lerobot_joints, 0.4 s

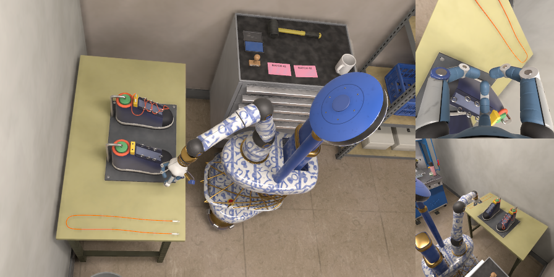R joints -15 13 16 99 -1 40 19, 525 274 176, 38 28 -88, 89 14 43, 19, tips 0 -18 133, 15 9 133, -15 9 132. Torso joints 402. Base. Camera 627 930 1962, -14 -44 -89, -99 -2 17
{"j1.pos": -15.2, "j2.pos": 12.8, "j3.pos": 16.1, "j4.pos": 99.3, "j5.pos": -1.3, "j6.pos": 40.3, "j7.pos": 19.4, "grip.pos": 14, "thumb_x.pos": 0.0, "thumb_y.pos": -17.7, "thumb_z.pos": 132.5, "index_x.pos": 15.5, "index_y.pos": 8.8, "index_z.pos": 132.8, "middle_x.pos": -15.3, "middle_y.pos": 8.7, "middle_z.pos": 132.4, "t1.pos": 402.3, "forward.pos": 0.0, "left.pos": 0.0, "turn_left.pos": 0.0}

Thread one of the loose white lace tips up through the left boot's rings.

{"j1.pos": -32.6, "j2.pos": 30.1, "j3.pos": 13.7, "j4.pos": 79.3, "j5.pos": -12.2, "j6.pos": 59.8, "j7.pos": 44.7, "grip.pos": 14, "thumb_x.pos": 0.0, "thumb_y.pos": -17.7, "thumb_z.pos": 132.5, "index_x.pos": 15.9, "index_y.pos": 8.6, "index_z.pos": 132.5, "middle_x.pos": -15.7, "middle_y.pos": 9.1, "middle_z.pos": 132.8, "t1.pos": 402.2, "forward.pos": 0.0, "left.pos": 0.0, "turn_left.pos": 0.0}
